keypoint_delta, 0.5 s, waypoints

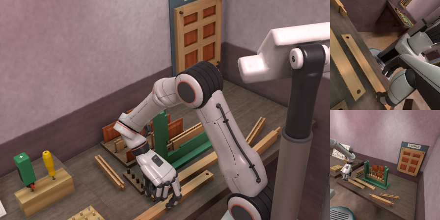R -76 1058 1036, -14 98 -10, 87 8 -48, 66, tips 22 23 177, 34 110 178, 9 110 178, -14 57 94, -30 56 84. Base. Camera 1133, -3 55 83, 100 5 0

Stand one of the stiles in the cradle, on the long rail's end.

R480511488553510542513497504t500500500i500500500m500500500r500500500l501500500
